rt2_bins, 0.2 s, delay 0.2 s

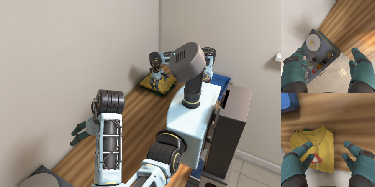R 365 -425 117, -4 -24 -97, 17 95 -25, 76, tips 18 -46 131, 19 46 131, -19 46 131, -19 -46 131. L 298 311 401, 42 3 -91, -75 -56 -37, 112, tips 19 66 131, 19 -66 131, -19 -66 131, -19 67 131. Base. Camera -82 653 987, 37 -68 -63, -89 -45 -4

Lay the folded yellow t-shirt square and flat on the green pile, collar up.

0 128 119 134 136 126 128 50 128 125 128 128 130 128 128 130 128 128 126 128 128 128 128 128 128 128 0 128 128 128 128 128 128 128 128 128 128 128 128 128 128 128
